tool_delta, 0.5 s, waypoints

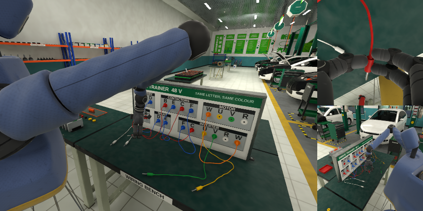R -146 518 824, -16 99 -4, 27 0 -96, 5, tips 0 -15 159, 15 12 159, -15 12 161. Base. Camera 642, 0 34 94, 100 -1 0

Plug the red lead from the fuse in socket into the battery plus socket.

R532415471515502597495t500519487i500486492m500482489
